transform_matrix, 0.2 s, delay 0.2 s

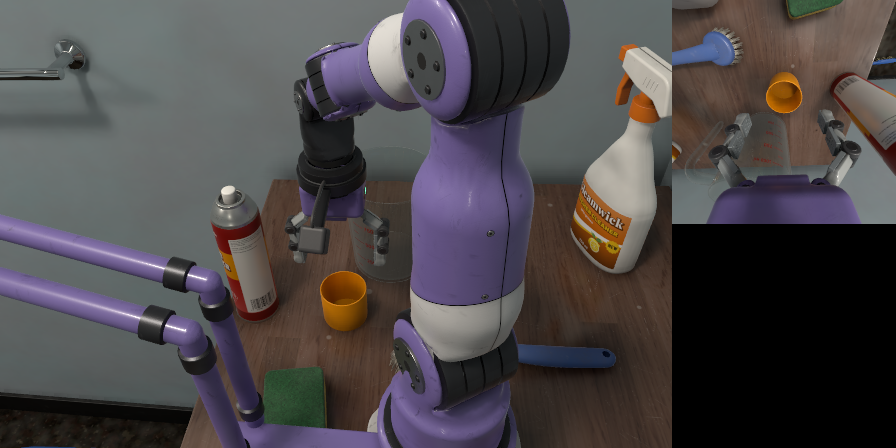R 188 116 104, 0 0 -100, 0 100 0, 78. Camera -255 29 556, 74 14 -66, 13 -99 -8
matrix: -1.000 0.000 -0.001 0.188 0.000 1.000 0.001 0.116 0.001 0.001 -1.000 0.104; gripper: 0.078

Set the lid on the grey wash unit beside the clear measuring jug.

done
